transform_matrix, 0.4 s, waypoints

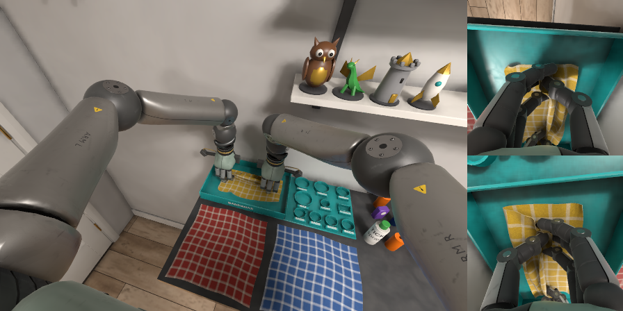R 634 42 26, 4 0 -100, -100 0 -4, 0, tips 0 -3 142, 23 -1 143, 0 13 148, -23 -2 143. L 631 217 27, 4 1 -100, 100 -1 4, 0, tips 0 4 144, 23 7 143, 0 -12 148, -23 7 143. Base. Camera 136 27 650, 69 22 -69, 31 -95 0
right matrix: 0.004 -0.999 0.035 0.634 -1.000 -0.004 0.001 0.042 -0.001 -0.035 -0.999 0.026; gripper: 0.000; thumb: 0.000 -0.003 0.142; index: 0.023 -0.001 0.143; middle: 0.000 0.013 0.148; ring: -0.023 -0.002 0.143
left matrix: 0.005 0.999 0.037 0.631 1.000 -0.005 0.005 0.217 0.006 0.037 -0.999 0.027; gripper: 0.000; thumb: 0.000 0.004 0.144; index: 0.023 0.007 0.143; middle: 0.000 -0.012 0.148; ring: -0.023 0.007 0.143
base: 0.000 0.000 0.000

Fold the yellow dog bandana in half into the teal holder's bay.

right matrix: 0.004 -0.999 0.035 0.634 -1.000 -0.004 0.001 0.042 -0.001 -0.035 -0.999 0.024; thumb: 0.000 0.005 0.137; middle: 0.000 0.001 0.143
left matrix: 0.005 0.999 0.037 0.630 1.000 -0.005 0.005 0.218 0.006 0.037 -0.999 0.026; thumb: 0.000 -0.009 0.136; index: 0.023 0.008 0.143; middle: 0.000 0.003 0.143
